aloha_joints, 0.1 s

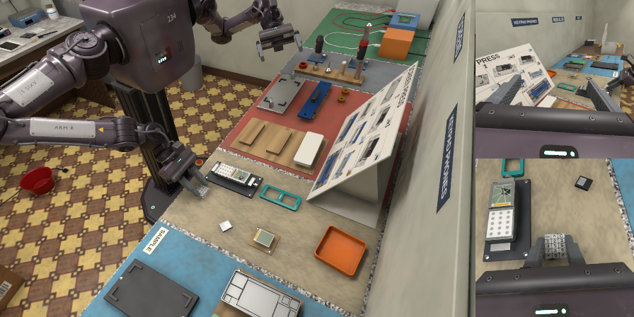R joints 65 87 -105 140 -13 -49 -83, 404 -232 22, 66 7 -75, 11 -99 0, 34. L joints -25 41 39 138 -50 18 -129, 427 195 267, 63 -78 -7, -77 -61 -18, 110. Torso joints 659. Base. Camera 844 -577 712, -43 53 -73, 81 58 -6
[-0.442, 0.711, 0.682, 2.411, -0.874, 0.316, -2.252, 1.00, 1.137, 1.512, -1.826, 2.450, -0.234, -0.848, -1.452, 0.31, 0.659, 0.000, 0.000, 0.000]

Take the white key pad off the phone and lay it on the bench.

[-0.443, 0.710, 0.684, 2.412, -0.875, 0.317, -2.252, 1.00, 1.122, 1.507, -1.839, 2.443, -0.185, -0.851, -1.489, 0.29, 0.659, 0.000, 0.000, 0.000]
